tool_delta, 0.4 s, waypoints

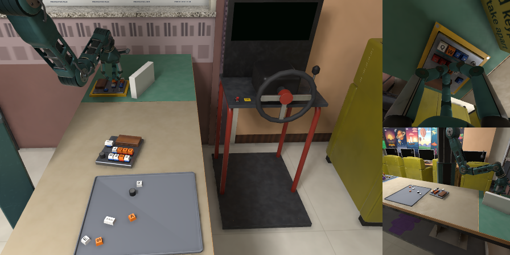R -383 638 1312, 1 100 0, 3 0 -100, 7, tips 0 -5 151, 14 8 152, -14 8 152. Base. Camera 1495, 0 58 81, 100 -1 0

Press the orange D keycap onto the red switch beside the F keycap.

R500501501500500500493t500502499i494499498m506498498 B500500500
